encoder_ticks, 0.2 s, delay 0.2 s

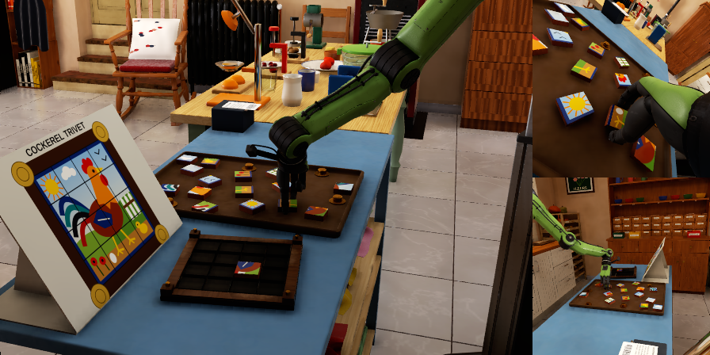R joints 20 28 44 -95 134, 349 -504 22, -1 -1 -100, -88 -48 1, 55, tips 14 12 124, 23 81 125, 6 82 125, -10 40 66. Torso joints 867. Base. Camera 1404 276 605, -73 -58 -37, -63 78 1
2280,2371,2548,968,3570,55,14,12,124,23,81,125,6,82,125,-10,40,66,867,0,0,2048

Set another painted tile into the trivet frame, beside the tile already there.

2280,2371,2549,967,3570,45,15,17,124,23,77,125,6,77,125,-10,40,65,867,0,0,2048
